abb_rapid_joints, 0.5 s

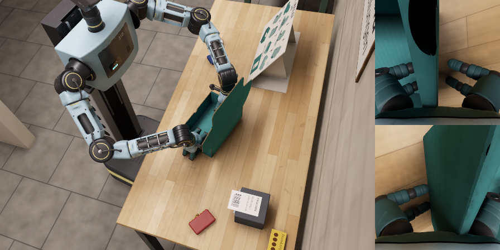R joints 43 31 -55 86 64 -77 -42, 505 -93 799, 5 35 -93, 12 93 36, 26, tips 19 -20 108, 19 22 109, -19 22 109, -19 -21 108. L joints 69 27 -87 72 76 -77 -52, 536 139 799, 0 -3 -100, 13 99 -3, 30, tips 19 23 109, 19 -23 109, -19 -23 109, -19 23 109. Torso joints 689. Base. Camera 931 -697 2119, -33 43 -84, 88 47 -10
T_ROB_R: MoveAbsJ [43.1,30.8,-54.6,85.7,64.4,-76.6,-42.4], vmax, fine, tool0;
T_ROB_R: g_MoveTo 26.0;
T_ROB_R: Set_thumb [18.6,-20.4,108.0];
T_ROB_R: Set_index [18.6,21.8,109.1];
T_ROB_R: Set_middle [-18.6,21.8,109.2];
T_ROB_R: Set_ring [-18.6,-20.8,108.0];
T_ROB_L: MoveAbsJ [69.5,27.4,-87.1,71.7,76.0,-76.9,-52.4], vmax, fine, tool0;
T_ROB_L: g_MoveTo 29.7;
T_ROB_L: Set_thumb [18.5,23.3,109.4];
T_ROB_L: Set_index [18.6,-22.6,109.2];
T_ROB_L: Set_middle [-18.6,-23.0,109.4];
T_ROB_L: Set_ring [-18.6,22.6,109.2];
Set_torso [689.4];
Set_base [0.0,0.0,0.0];

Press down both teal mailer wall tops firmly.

T_ROB_R: MoveAbsJ [42.1,31.0,-54.2,84.5,65.3,-75.0,-44.1], vmax, fine, tool0;
T_ROB_R: g_MoveTo 15.9;
T_ROB_R: Set_thumb [18.6,-16.1,105.9];
T_ROB_R: Set_index [18.6,15.0,105.1];
T_ROB_R: Set_middle [-18.6,15.1,105.2];
T_ROB_R: Set_ring [-18.6,-13.6,104.9];
T_ROB_L: MoveAbsJ [69.1,27.2,-87.1,70.9,76.1,-76.5,-52.9], vmax, fine, tool0;
T_ROB_L: g_MoveTo 29.5;
T_ROB_L: Set_thumb [18.5,23.3,109.5];
T_ROB_L: Set_index [18.6,-22.8,108.9];
T_ROB_L: Set_middle [-18.6,-22.9,109.5];
T_ROB_L: Set_ring [-18.6,22.4,108.5];
Set_torso [688.4];
Set_base [0.0,-0.1,0.0];
